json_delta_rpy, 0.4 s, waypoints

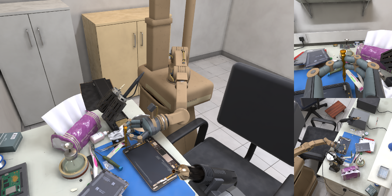R 403 -472 847, -5 -100 1, -100 5 0, 2, tips 0 -7 107, 10 9 110, -10 9 110. Camera 892 -659 1337, -73 40 -55, 49 87 0

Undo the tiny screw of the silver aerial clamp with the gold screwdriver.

{"arm": {"position": {"x": 0.6, "y": -1.1, "z": -3.8}, "rotation": {"roll": -0.1, "pitch": 0.0, "yaw": 2.5}, "grip": 0.00, "thumb": {"thumb_x": 0.0, "thumb_y": 15.2, "thumb_z": -16.3}, "index": {"index_x": 0.0, "index_y": -11.8, "index_z": -5.8}, "middle": {"middle_x": 0.0, "middle_y": -12.4, "middle_z": -5.7}}}
